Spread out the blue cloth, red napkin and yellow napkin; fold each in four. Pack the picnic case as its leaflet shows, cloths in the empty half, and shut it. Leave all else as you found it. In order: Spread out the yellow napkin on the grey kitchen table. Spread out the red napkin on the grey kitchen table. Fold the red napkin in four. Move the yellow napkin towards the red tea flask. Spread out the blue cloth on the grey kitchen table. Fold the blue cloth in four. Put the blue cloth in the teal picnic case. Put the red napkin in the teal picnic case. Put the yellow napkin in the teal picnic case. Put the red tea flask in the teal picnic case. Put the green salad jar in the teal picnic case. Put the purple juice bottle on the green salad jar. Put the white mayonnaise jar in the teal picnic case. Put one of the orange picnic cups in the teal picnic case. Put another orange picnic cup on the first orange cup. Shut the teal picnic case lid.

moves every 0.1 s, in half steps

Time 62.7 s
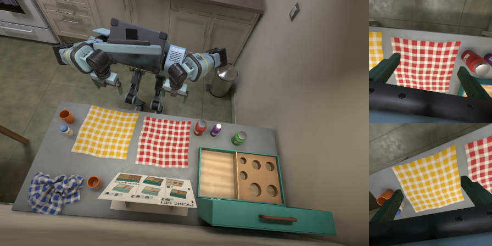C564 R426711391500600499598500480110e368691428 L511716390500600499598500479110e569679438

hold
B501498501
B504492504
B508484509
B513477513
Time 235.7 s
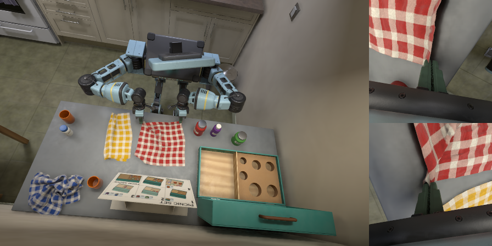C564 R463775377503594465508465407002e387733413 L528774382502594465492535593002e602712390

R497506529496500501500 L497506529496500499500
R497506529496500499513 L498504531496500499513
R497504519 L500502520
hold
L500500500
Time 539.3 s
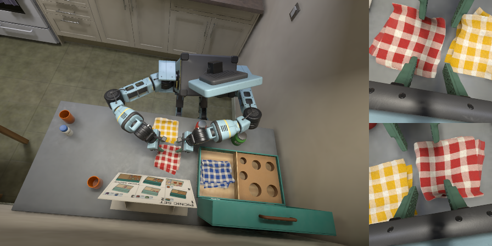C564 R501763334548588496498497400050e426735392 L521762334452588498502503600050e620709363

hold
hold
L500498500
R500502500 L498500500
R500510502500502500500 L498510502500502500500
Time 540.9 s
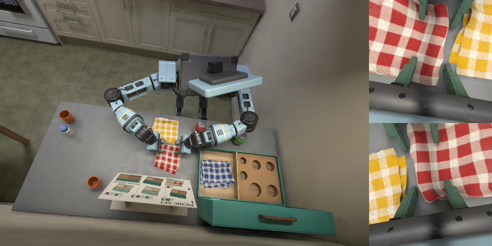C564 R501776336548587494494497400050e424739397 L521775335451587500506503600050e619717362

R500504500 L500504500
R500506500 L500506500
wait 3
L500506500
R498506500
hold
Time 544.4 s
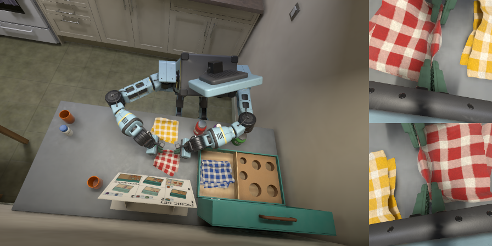C564 R500776330549587494494496400006e426740393 L521776329451587500506503600003e617720361

hold
L502506498
R500500498 L501500496e498490502
R499490496 L501488496
R501476496498500500490 L499474496498500500500
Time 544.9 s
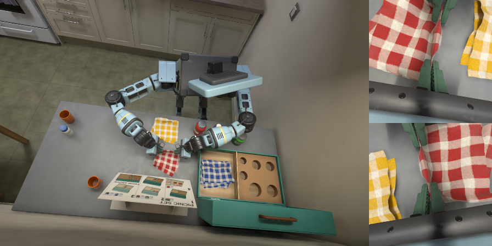C564 R500776330548587494494497400005e426740393 L521775329451587500506504600003e617718361

R501464496 L500464498
R500460498498500500500e503482493 L500460498498500500500
R500460498498500500500 L499460496498500498500
R500460498496500501500 L499462496498500498500
R501462496 L499462496498500500500
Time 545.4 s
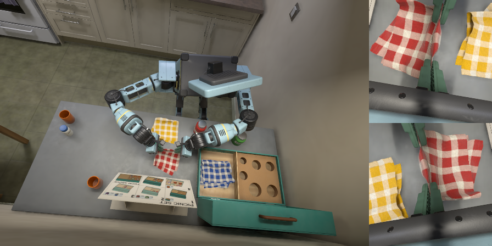C564 R500766329548587492494494400003e426737392 L520765328451587498506506600003e616713363

R500468498 L502468498498500500500
R500476498 L502478498
L500488498
R500496500498500500500
R500500500
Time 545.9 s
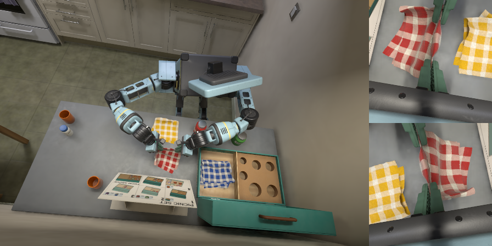C564 R500760329548587491494493400003e427735391 L521759327451587497506507600003e616711363

hold
hold
hold
R500492498 L500492498498500500500
R499482494 L499482496
R500468490496500501500 L500468492496500501500
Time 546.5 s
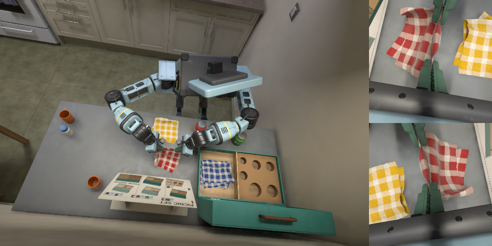C564 R500758328548587491494493400003e427735390 L520757327451587496506508599003e616710363

R500458488494500499500 L500458488496500501500
R499452486494500499500 L499450484494500499500
R499448486494500501500 L499450484494500499500
R503448485494500501500 L503450485494500501500
R509450484494500501500e513476483 L509450484494500501500
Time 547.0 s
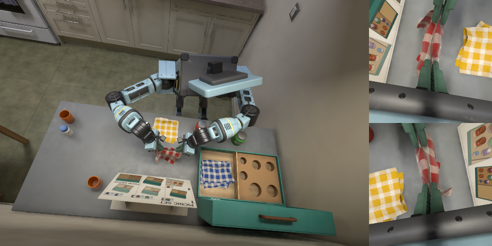C564 R500745324548587486494487401003e430731386 L521744323451587492506513599003e615705365

R515454485492502501500 L515452485492500500500
R522454486492502500500 L522454486492500500500
R526456487492500500500 L526456485492500501500
R528456487492500500500 L528456485492500501500
R528458487492500501500 L528458487492500500500
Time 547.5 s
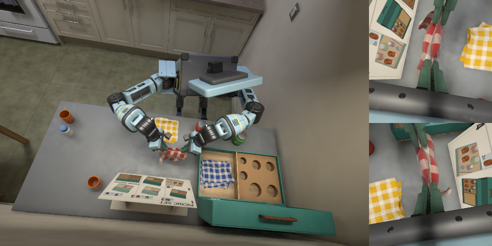C564 R507733321547586479493480402003e435726381 L527731319450586485507520598003e618699367

R524460487492500501500 L526460487492500500500
R521470492494500499500 L520470490
R513480495496502499500 L513480493496500501500
R506490497 L506492497
L502498500
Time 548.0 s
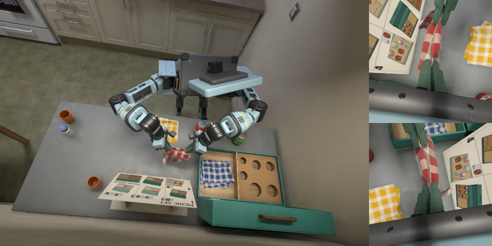C564 R510727319547585475493476403003e438723377 L531726317450585482506524597003e621696368

hold
hold
hold
hold
hold
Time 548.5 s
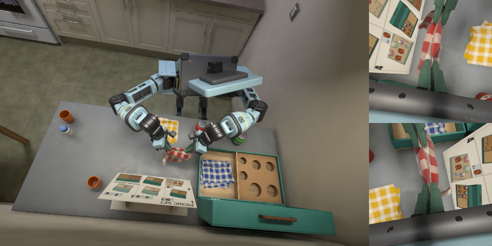C564 R510727319547585475493476403003e438723377 L531726317450585482506524597003e622696368

hold
hold
hold
R504500497 L504500497
R507500497 L507500497
R515498493 L517498493
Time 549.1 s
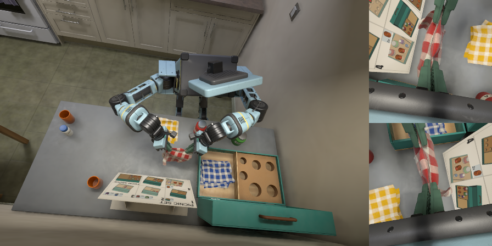C564 R511727318547585475493476403003e439723377 L532726317450585482507524597003e622697368

R523496492498500500500 L525496491498500500500
R532496488496500501500 L534496487
R542494484 L540494484496500499500
R547494479496500501500 L545494481e529498505
R549492479496500501500e534486475 L551494478496500501500e534494506
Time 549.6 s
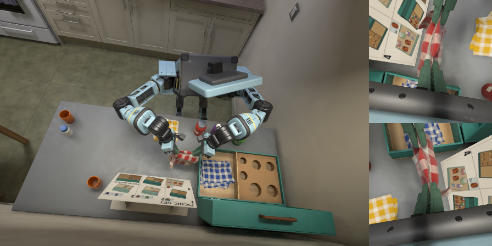C564 R522726314546584473493473404003e445721371 L542724313450584480507527596003e629696368

R551494480496500501500e534484477 L553494478496500501500e537502503
R553492480496500499500e536484477 L553490480e535502503
R553494478496500499500 L551494480498500498500
R550494476496500501500 L550496476496500501500
R550496476496500501500 L550498476496500501500
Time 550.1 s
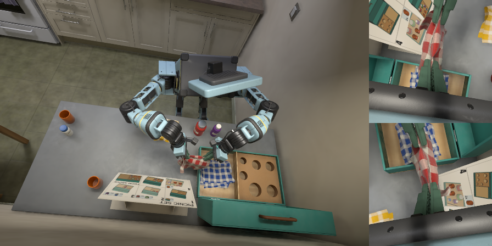C564 R535724308546584471493470405003e456717364 L556723307450583477506530595003e638697369

R550498476496500501500 L550498474496500501500
R548498473494500499500 L550498472496500499500
R545500471494500499500 L547502471496500499500
R545504471494500501500 L547502471494500499500
R547504469494500501500 L547504469494500501500
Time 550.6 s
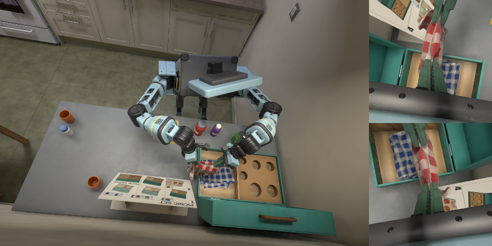C564 R548724301546583467494466406003e467716359 L569723299450582474507534594003e644700369

R547504469 L547504469496500501500
R547504467496500499500 L547506467496500501500
R545504467494500499500 L547504467494500499500
R545504469494500501500 L547504469
R545504469494500501500 L545504469496500499500
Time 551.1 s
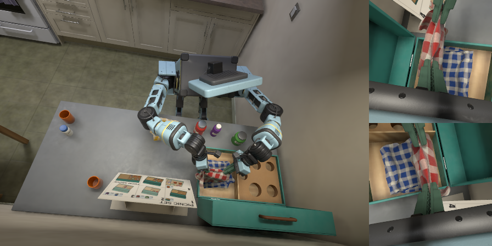C564 R561725292546581464494462408003e480715355 L581724291449581471507537593003e647703369

R543506467494500501500 L543506467494500501500
R538512466 L538512466494500501500
R534516465496500499500 L534518465496498499500
R528524464494500499500 L528524464496498499500
R522528465 L522528465496500501500
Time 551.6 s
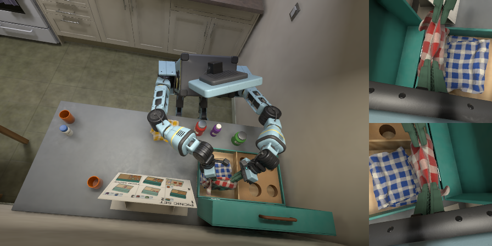C564 R570729283546580461494458409003e492715353 L590728281449580467506541591003e647707367

R516530466496500501500 L518530466496500501500
R511530470496500501500 L514530467
R507526474 L507526474496500499500
R504520479498502500500 L505520481
R504514487 L506514487
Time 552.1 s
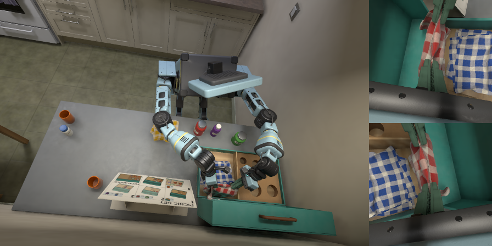C564 R573736276545579459494457410003e499718353 L593735274449579465507544590003e643712365

R502508491498500500500 L504510491
hold
hold
hold
hold
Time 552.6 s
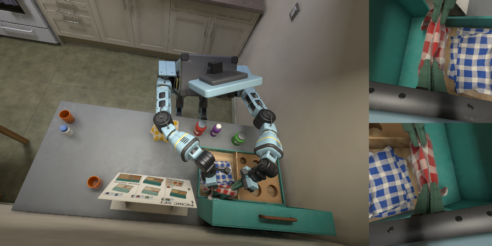C564 R573737275545579458494456410003e500719353 L593736274449579465506544590003e641713364

hold
hold
hold
R500500500
R500504502 L500504500
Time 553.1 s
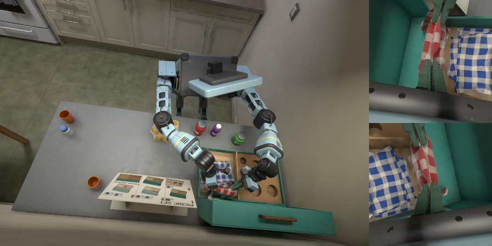C564 R573737275546579458494456410003e500719353 L593736274449579465506544590003e641713364

R500510502 L500508502
R499518504 L501518506
R500524508 L501526508
R500532512 L500532512
R501536514 L501536516
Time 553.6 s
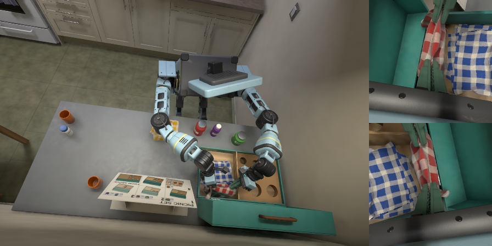C564 R573743277545579458494456410003e496722352 L593742276449579465506544590003e647715365

R502534520502500500500 L502536520502500502500e534506508
R503532526506500499500 L501532526506500501500e530504511
R502530530508500499500 L502528530508500499500
R502532530508500500500 L502530532508500499500
R502530530506500501500 L502530532506500501500
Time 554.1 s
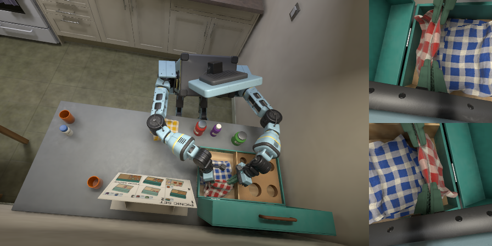C564 R574752284546581462493461408003e491727352 L594750283449581469506539592003e655717368

R502528532506500501500 L504530532506500501500
R502528532508500499500 L502530532508500499500
R502528532508500499500 L502530532508502499500
R502528532508498500500 L502528534508502500500
R503528536510498500500 L503526536510500500500
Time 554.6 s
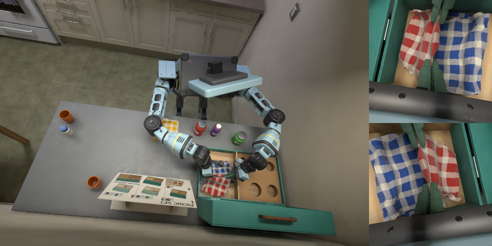C564 R574759293546583468494468406003e487731352 L595758292449583475507532594003e662720370

R503526536512500500500 L503524536512500498500
R500524535510500498500 L501524536512500498500
R503524536510500498500 L503524536510500500500
R503524536510500500500 L502524534510500500500
R502520532508500500500 L502520532508500500500
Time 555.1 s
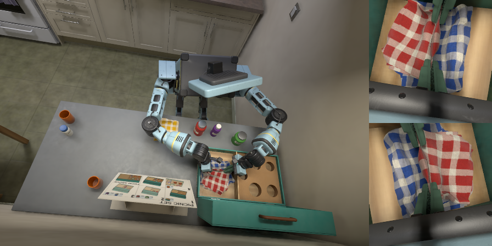C564 R575766303547585476493477403003e484735353 L595765301450585483507523597003e667721373

R501516526506500499500 L501516528506500499500
R502510520504500499500 L502510520504500499500e509496506
R502504512 L500504512e505494503
R501502506e498494500 Le504496499
hold
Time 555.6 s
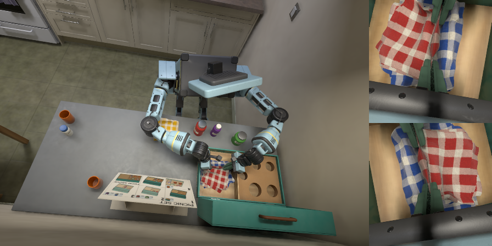C564 R575768306547586478493479403003e482736353 L595767305450586485507521598003e669721374

R500498500
R500500500502500500500
hold
R500500500
R500500500500500500512 L500500502500500500512
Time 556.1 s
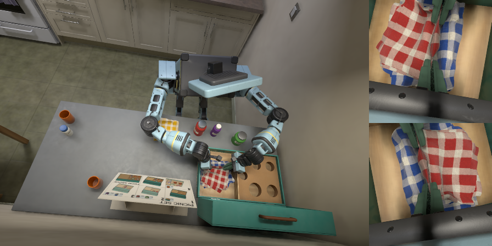C564 R575768306547586479493480402005e482736353 L595767305450586485507521598004e669721374

R501498504502500500500 L501498504502500500500
R500496508504500499513 L501496508504500499514
R500494512506500501500 L500494510506500501500
R501494514508500500508 L501492514508500500508
R503492518508500499500 L503492518510500498500
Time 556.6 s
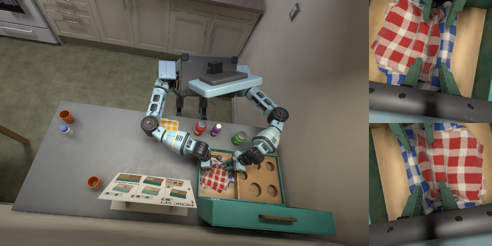C564 R575766309547587483493485401032e482735353 L596765308451586490507516599033e670721375

R502490520510500498505 L502492522510500498505
R501490524510500500500 L501490524510500500500
R501488526510500500504 L501488526510500500504
R503484528508500500500 L503484526510500500500
R503476526508500499503 L503478524508500500503
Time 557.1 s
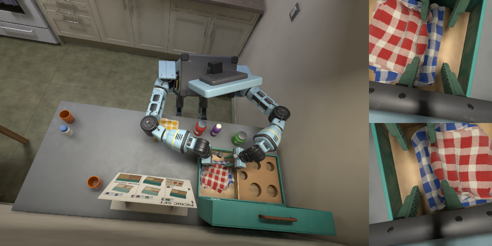C564 R576763316548587490493493401045e482734353 L596762314451587497507507600045e671719376

R502466522508500499500 L502466522508500499500
R501456516506500499503 L499456518506500499503
R501444514 L499444514
R502434512 L500434512e497468507
R502430512 L502430510e496462509
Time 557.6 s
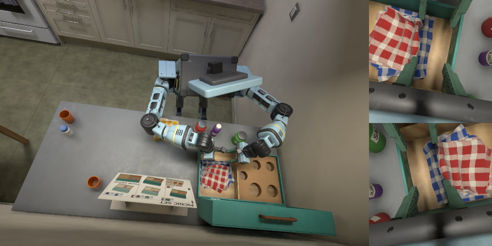C564 R576749320548587493493496400047e483728353 L597748319451587500507504600048e671713378

R502432512 L502432510
R500440510 L501442508
R499450506502500500503 L499448506500500500503
R501464504 L499462504
R500474502 L500474502
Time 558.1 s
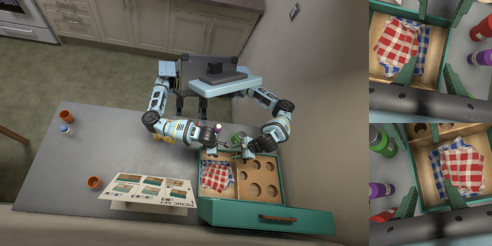C564 R576735322548587494493497400050e485720353 L597734321452588500507504600051e670706379

R500486502 L500488500
L500496500
hold
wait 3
B499498499
B496495498
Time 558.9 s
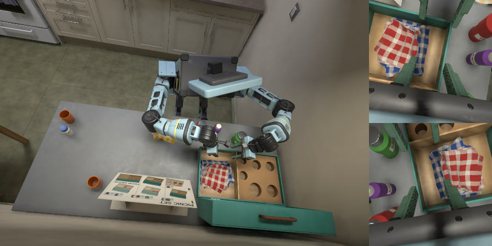C564 R576734322548587494493497400050e485719354 L596733321451587500507504600051e669706379

B492489495
B488483493
B485478490
B482474489
B479470487
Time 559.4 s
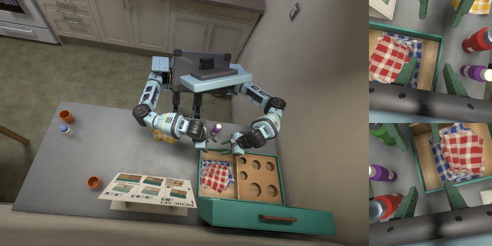C564 R560734329548587492489497401050e472719362 L580733327451587502510504599051e657706382

B476467486
B475465484
B474464484
B474464484
B475465485
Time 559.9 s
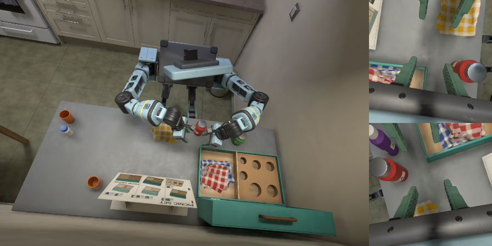C564 R532734342548587489484497401050e447719379 L552733338452587505516504599051e633706389

B477467486
B479470487
B482474488
B485479490
B488484493
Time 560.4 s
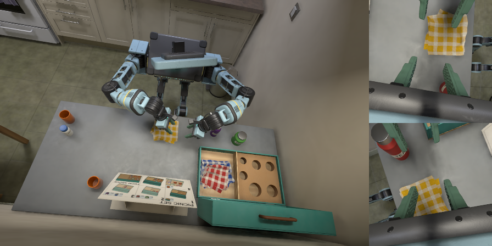C564 R512734352547587487479497402050e427719394 L532733348452588507520504598051e613706395

B492489495
B496494498
hold
hold
hold
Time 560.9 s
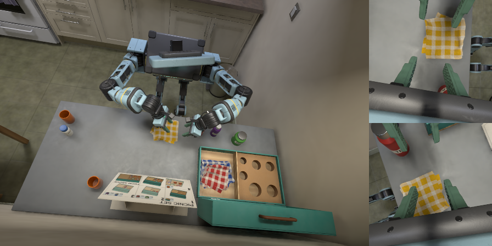C564 R509734354547587487479497402050e424719398 L530733349452587507521504598051e610706397

hold
hold
R497504505 L497504507
R492508512500498500500 L492508514500498500500
R484514523500494500500 L484512525500496500500
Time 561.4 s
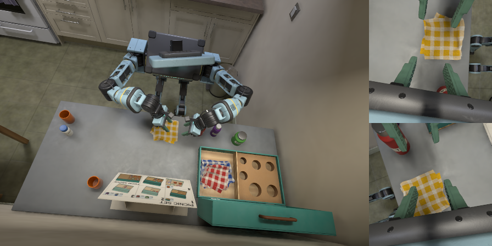C564 R508735356547587487480497402050e422720398 L528734351452587507520504598051e610706397

R478518533500492500500 L480518534500494500500
R475524537500492500500 L477522541500492500500
R473524540500492500500 L474524544500492500500
R471526540500492500500 L474522546500492500500
R471526540500492500500 L474524546500492500500
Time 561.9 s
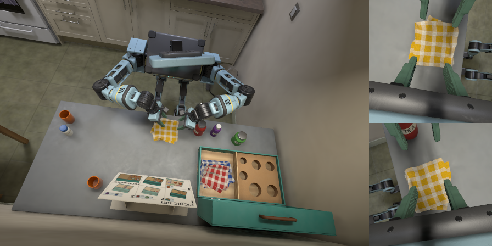C564 R501742366548587490487496401050e412725401 L522740363452588503513504599051e614706399

R475528539500492500500 L476526543502492500500
R478530537500492500500 L477528541502494500500e505494505
R482536534 L481532538
R486540531 L484538536
R489544530 L488546533
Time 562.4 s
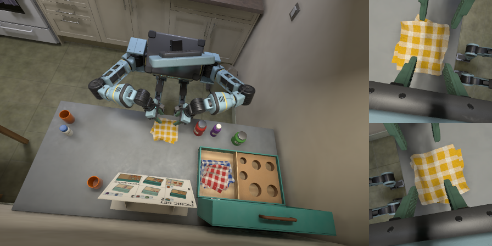C564 R496751375548587492491496400050e403731406 L516749373452588502509503600051e615706400

R491544528502502502500 L489548530
R491544526 L491546528500502502500
R492540524500502500500 L491542526
R493530518 L494532520
R496518511 L496520513e498496500
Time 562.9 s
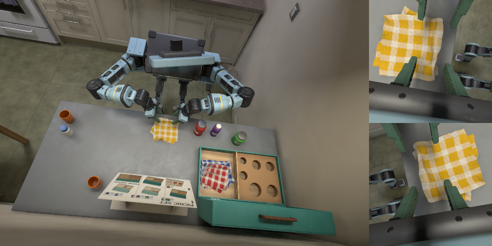C564 R494761382548587492490496401050e398737409 L514760379451587502510503599051e615710399

R499510504 Le496494501
hold
R500500500 L500500500
hold
hold
R498506502 L500508502
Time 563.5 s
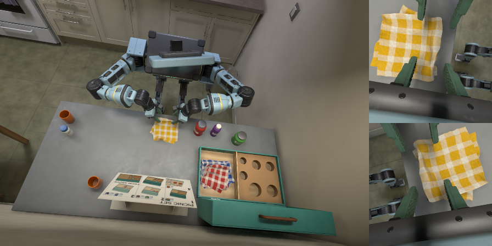C564 R494762382548587492490496401050e398738409 L514761380451587502510503599051e615709399

R498516502500498500500 L499516504
R499526504 L499524506500498500500
R499532506500496500500 L499530506500496500500
R499534504e491512508 L499534506
R498534502500498500500 L499534506500498500500
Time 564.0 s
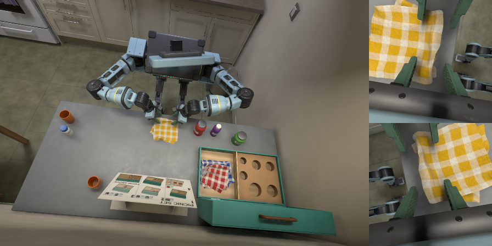C564 R493769383548587493492496400050e397741411 L514768381451587501508503600051e615712398

R498534500 L498534502
R500534500 L500532500
R500528498 L500528498
R500520500 L500520498
R500510500 L500512500
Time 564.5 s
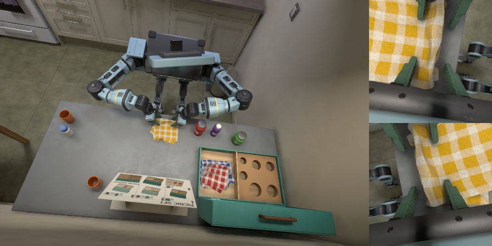C564 R493776383548587493492497400050e396745412 L514775381451587501508503600051e615715397

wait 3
R500504500 L500502500
R500506500 L500504500
L500504500
hold
hold
L500504500
L500506500
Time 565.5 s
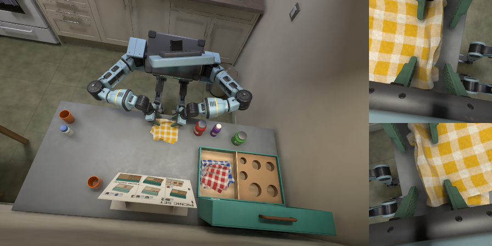C564 R493777383548587493492496400050e396745412 L514776381451587500508504600051e615716397

hold
hold
R500506498502500500495 L500506498502500498495
R499506494502500500490 L501506496502500498490
R501506494 L501506494
R501506494500500502496 L501506494502500500495
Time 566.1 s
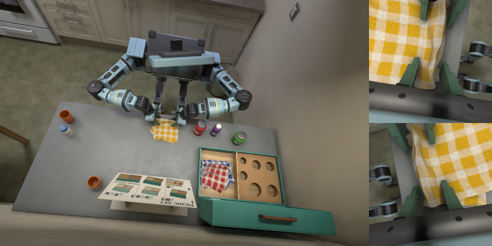C564 R493777382549587493492496400037e396746412 L514776380451587500508504600036e615716397

R499506494 L499506494
R499506494502500502495 L499506494502500500495
R499506492 L500508492
R499506492502500500495 L501508494500500500495
R499506492 L501508494
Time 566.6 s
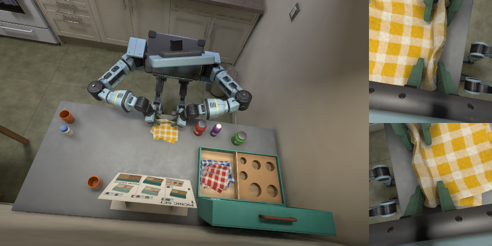C564 R493777380549587493492496400026e396746412 L514776379451587500508504600026e615716396

R499506494500500500494 L501508494502500498495
R500506492 L500508492
R501506494502500502495 L499508494502500498495
R499506492 L499508492
R499506494500500502492 L499508494502500500492
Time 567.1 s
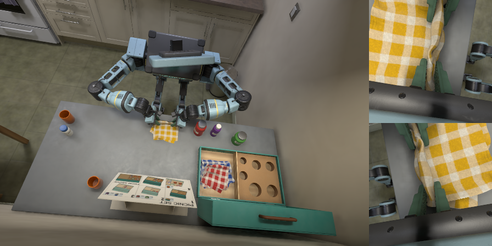C564 R493776379548587493493496400011e397746411 L513776377451587500508504600010e614717396

R499506492500500500492 L499508494502498500492
R500506492 L501508494
R499506492 L500508492
R499506492 L500508492
hold
